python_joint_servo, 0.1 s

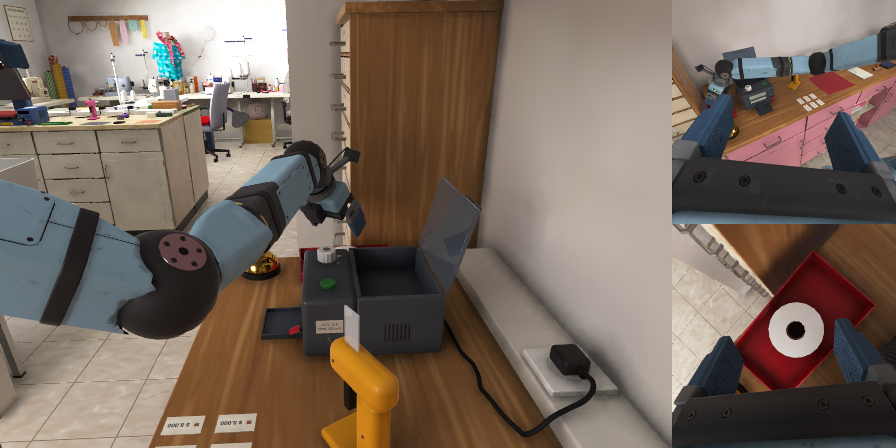R joints 57 23 -52 64 -140 62 24, 843 -236 110, 57 9 -82, 14 -99 -1, 93. L joints 26 16 -10 142 -105 75 -19, 398 104 422, 26 -96 -11, -95 -24 -20, 94. Torso joints 374. Camera 230 -803 429, 68 63 -36, 68 -74 -2
right.servo_j([0.999, 0.394, -0.915, 1.111, -2.452, 1.090, 0.420])
right.gripper.move(0.093)
left.servo_j([0.457, 0.272, -0.171, 2.484, -1.829, 1.313, -0.335])
left.gripper.move(0.094)
torso.move(0.374)

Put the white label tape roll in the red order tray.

right.servo_j([0.996, 0.434, -0.912, 1.251, -2.458, 1.178, 0.485])
right.gripper.move(0.094)
